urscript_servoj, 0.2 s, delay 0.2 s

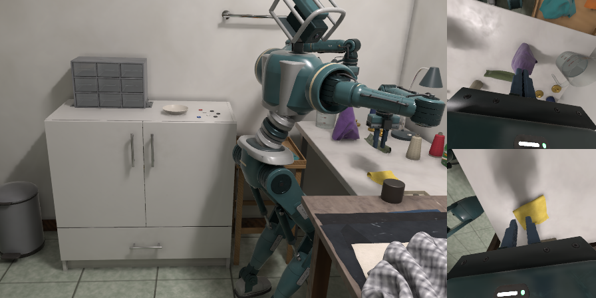R joints 84 65 -90 138 84 -89 1, 303 -221 891, 0 -1 -100, 95 -30 0, 19. L joints 107 44 -92 109 -75 96 48, 420 170 1018, 0 0 -100, 29 96 0, 2. Torso joints 348. Base. Camera -842 -1400 1416, 36 87 -35, 93 -37 4
servoj([1.4688, 1.1336, -1.5636, 2.4157, 1.4741, -1.5513, 0.0196]) # right
rq_move(212) # right
servoj([1.8674, 0.7748, -1.6019, 1.8952, -1.3108, 1.6707, 0.8357]) # left
rq_move(251) # left
set_torso([0.348])
set_base([0.000, 0.000, 0.0000])

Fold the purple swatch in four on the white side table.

servoj([1.9315, 0.7079, -1.5580, 1.8270, -1.2380, 1.7369, 0.6093]) # left
rq_move(253) # left
